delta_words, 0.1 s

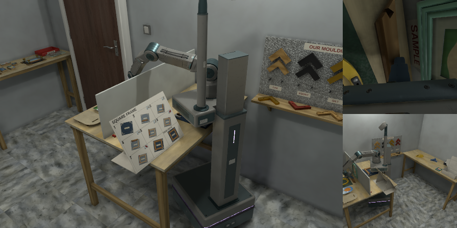R -205 937 1849, 47 77 -44, 56 -64 -53, 0. Base. Camera 972, -2 50 87, 100 4 0

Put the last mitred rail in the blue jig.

R left 15 down 3 away 11 tipaway 0 open 1 B500500500
